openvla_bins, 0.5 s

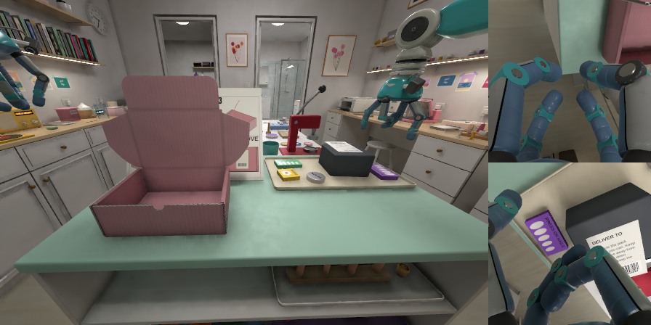R 380 -87 439, -1 91 41, -30 -39 87, 103, tips 0 -58 123, -17 0 79, 0 59 123, 10 0 104. L -409 -109 296, 20 89 40, 67 -43 60, 26, tips 0 21 122, 18 0 122, 0 -18 122, -18 0 122. Base. Head -14 24. Camera 260, 0 -91 -41

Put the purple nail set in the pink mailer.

175 175 178 128 189 156 208 128 128 128 128 128 128 128 128 128 128 128 128 128 128 128 128 128 128 67 128 128 128 128 128 128 128 128 128 128 128 128 128 128 128 128 128
